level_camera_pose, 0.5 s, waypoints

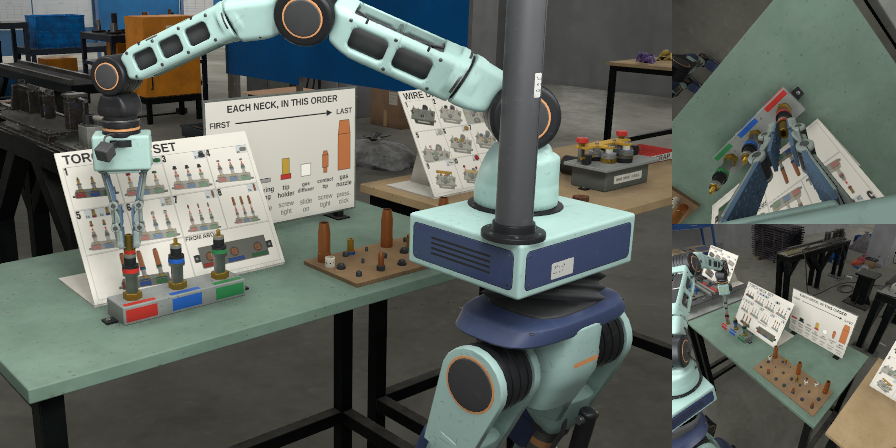R -363 435 1439, 0 100 1, -99 0 -16, 13. Base. Camera 586, 0 28 96, 100 0 0
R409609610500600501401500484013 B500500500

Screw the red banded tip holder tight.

R409608609500600500439500580000
